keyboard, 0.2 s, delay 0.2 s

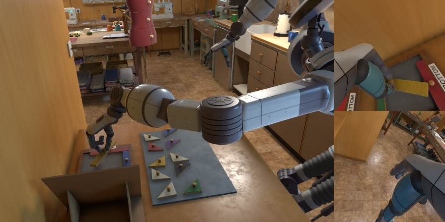R 308 514 1721, 0 100 0, -97 0 25, 119, tips 21 -14 152, 30 130 154, 6 130 155. L -298 634 968, 2 100 2, 95 -2 31, 2, tips 21 -41 153, 24 -73 155, 9 -54 88. Base. Camera 738, -2 44 90, 100 4 0

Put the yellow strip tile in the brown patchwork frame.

L> a29 f14 w2 q9 x2
